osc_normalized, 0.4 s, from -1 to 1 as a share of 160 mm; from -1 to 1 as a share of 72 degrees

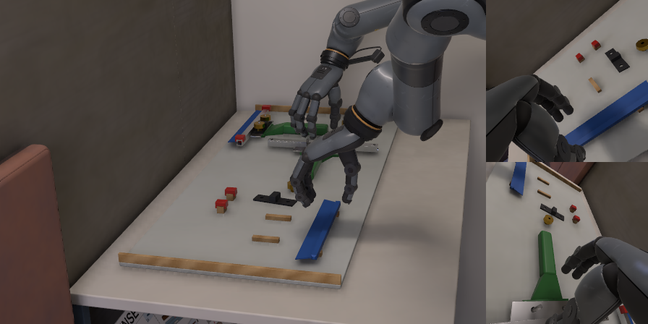R 612 -322 75, 2 2 -100, 49 87 2, 65, tips 17 5 124, 27 84 125, 6 88 125, -16 85 121. L 509 83 96, -1 0 -100, -100 -3 1, 46, tips 17 -16 124, 26 -78 125, 6 -78 124, -15 -79 121. Camera 238 1329 650, 30 -88 -36, -95 -30 -5

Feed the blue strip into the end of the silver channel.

[-0.039, 0.143, -0.003, -0.004, 0.013, -0.339, -0.05, 0.000, 0.005, 0.000, 0.000, -0.012, 0.001, 0.000, -0.026, 0.000, 0.000, -0.029, 0.000, 0.000, 0.001, 0.000, 0.000, 0.000, 0.000, 0.04, 0.000, 0.000, 0.000, 0.000, 0.000, 0.000, 0.000, 0.000, 0.000, 0.000, 0.000, 0.000]
